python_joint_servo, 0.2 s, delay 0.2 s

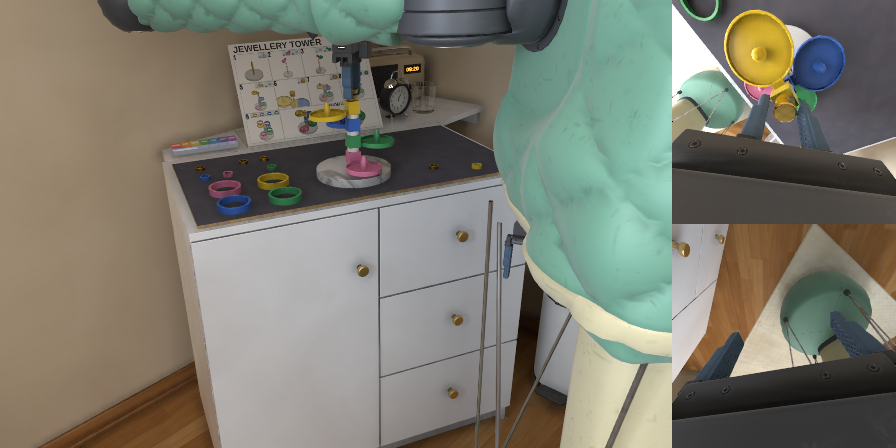R joints 34 42 -79 120 -130 82 -71, 441 -82 656, -14 10 -98, -56 -83 0, 110. L joints 88 53 -93 109 87 -86 117, 744 261 1012, 0 0 -100, 87 -49 0, 36. Torso joints 725. Camera -634 472 1329, 90 -11 -42, -13 -99 -3
right.servo_j([0.598, 0.731, -1.382, 2.086, -2.264, 1.434, -1.247])
right.gripper.move(0.110)
left.servo_j([1.530, 0.925, -1.620, 1.900, 1.513, -1.497, 2.035])
left.gripper.move(0.036)
torso.move(0.725)

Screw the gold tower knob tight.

right.servo_j([0.597, 0.730, -1.383, 2.083, -2.266, 1.432, -1.248])
left.servo_j([1.525, 0.925, -1.615, 1.901, 1.507, -1.498, 2.685])
left.gripper.move(0.015)
torso.move(0.727)
